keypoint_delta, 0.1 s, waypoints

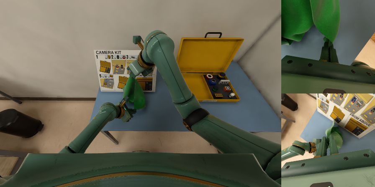R -34 363 356, -42 85 30, 69 8 72, 9. L -43 630 285, 55 76 35, 53 0 -85, 2. Base. Head 0 56. Camera 676, 0 83 56, 100 0 0

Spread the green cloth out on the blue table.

R530494486496501485493507474 L481445496494512475493513485 B500500500 E499500
